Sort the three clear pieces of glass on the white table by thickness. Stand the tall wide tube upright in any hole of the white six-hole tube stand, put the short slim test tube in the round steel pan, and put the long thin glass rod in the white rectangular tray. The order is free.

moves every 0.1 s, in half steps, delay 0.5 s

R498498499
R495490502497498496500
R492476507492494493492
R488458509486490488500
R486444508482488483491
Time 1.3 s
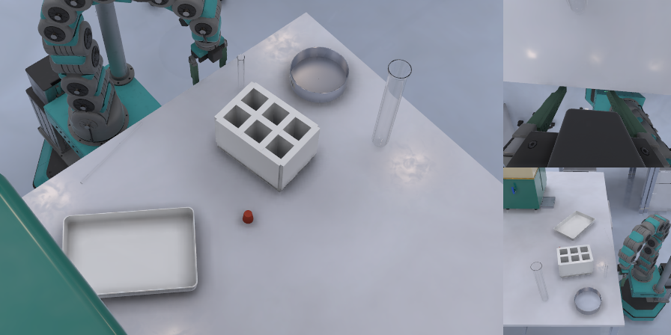C560 R475923560500600500423500436080e417837566

R488438505481486480500e436490533
R497434498480484479495e438490516
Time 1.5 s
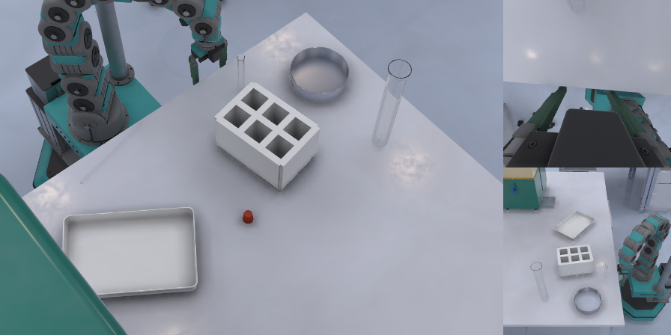C560 R475923560500600500423500436080e417837566

R505434487480484479500e445492508
R514438480481484478495e455494495
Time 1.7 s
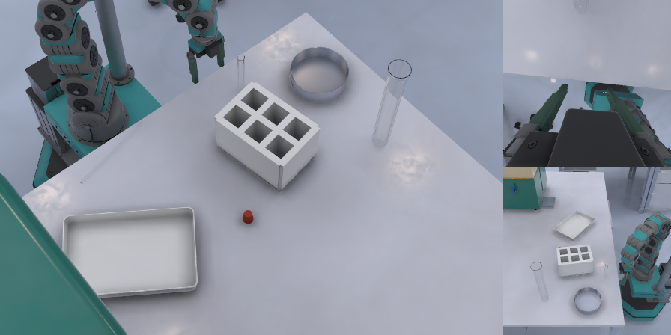C560 R474919561504600496425500434073e414836569

R520438477482484476500e457496487
R523438472482484476500e459498484
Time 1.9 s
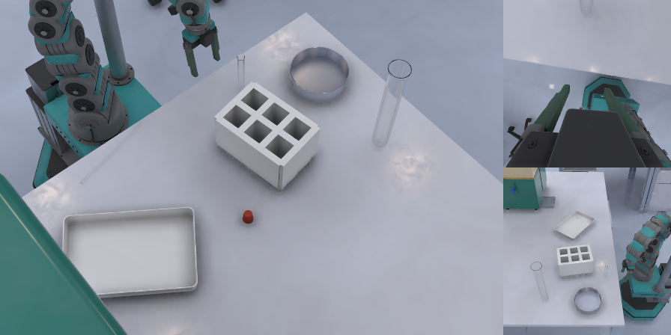C560 R473913562512599489429500430068e407835574

R515456477487488481500e472498480
R507482488495494493500e488500477
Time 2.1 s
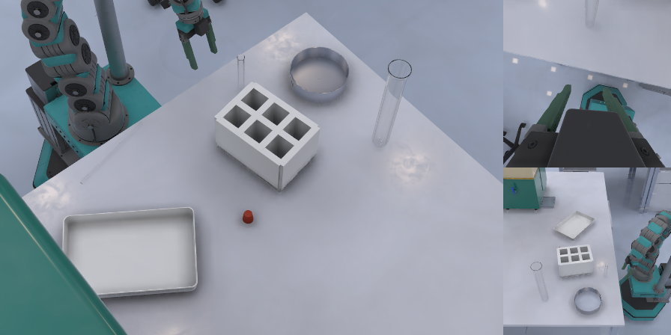C560 R473905562521596482433500425063e399834575

Re501500478
R501500498498500499495e503500479
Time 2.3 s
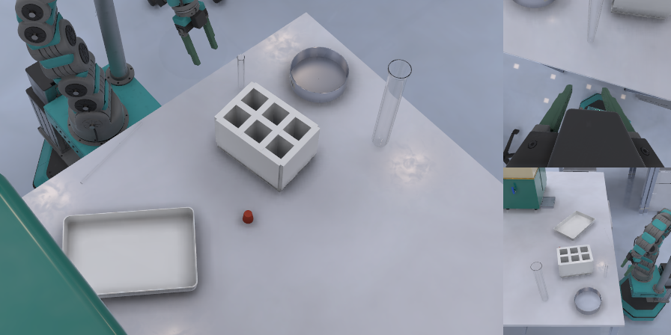C560 R475898559530592477438500421058e394833575

R509480489495494493500e489500491
R518456476489488482490e472502496
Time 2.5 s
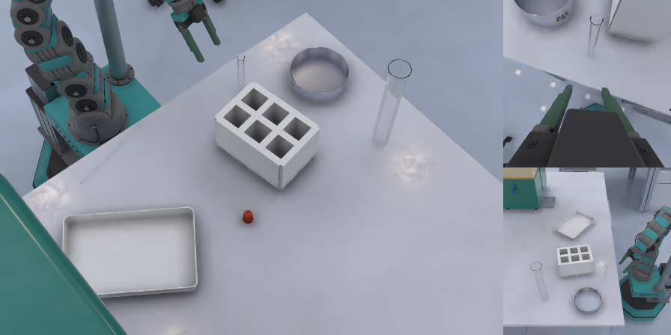C560 R477892556539588473443500418058e389833573

R522444469486486476500
R521444471487484474489
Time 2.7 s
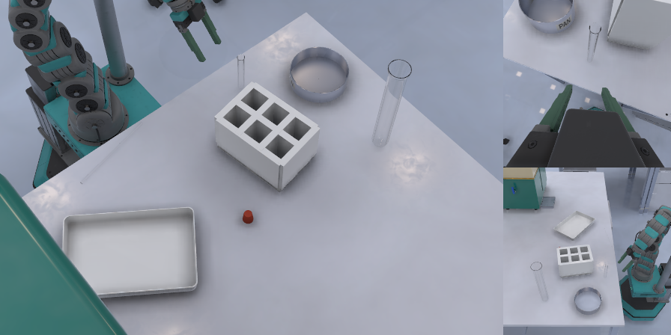C560 R477891556541587473444500417058e388833570

R518454476489486478500
R513466482493492484500
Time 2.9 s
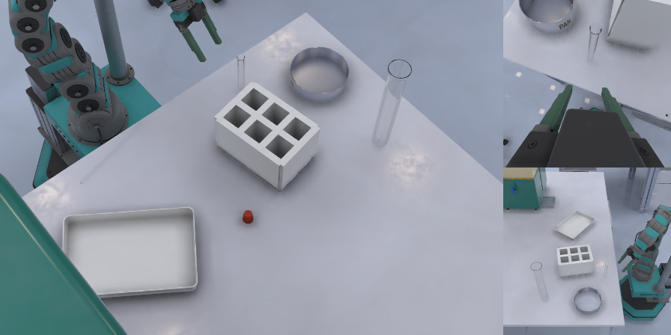C560 R478890555542586472445500417058e388833568

R509480489496496491500
R503492495497498496500
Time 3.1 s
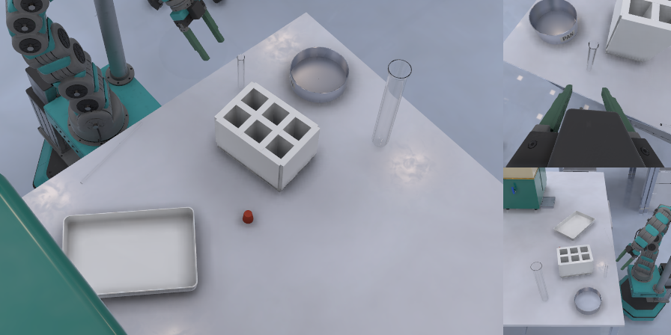C560 R481885552550581471449500414053e386833567

hold
hold
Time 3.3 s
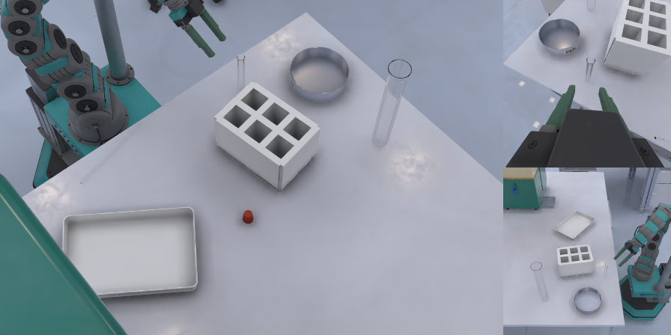C560 R483879549559575470455500411047e382833565

hold
hold
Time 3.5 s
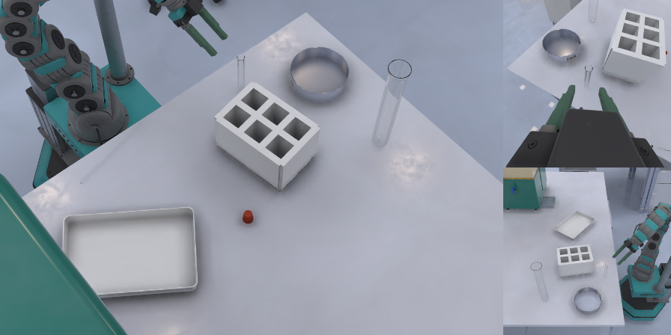C560 R484876548563571470457500410047e380834564

R499500497
R500500496
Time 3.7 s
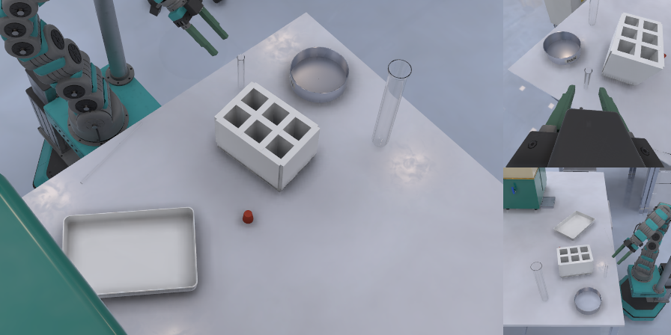C560 R484875548564571470457500410047e379834564

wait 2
R512516491500500500497
R530536483
R546552475
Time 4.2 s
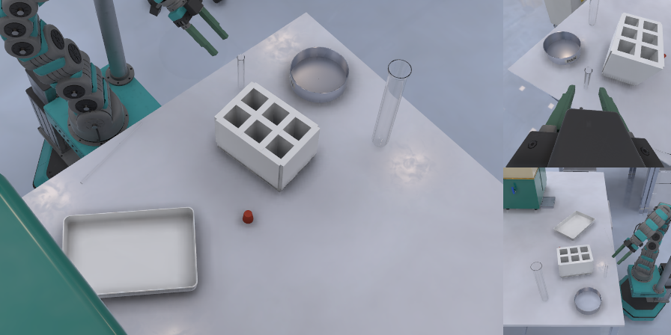C560 R484875548564571470457500410047e379834564

R552558472501500498497
R547556474
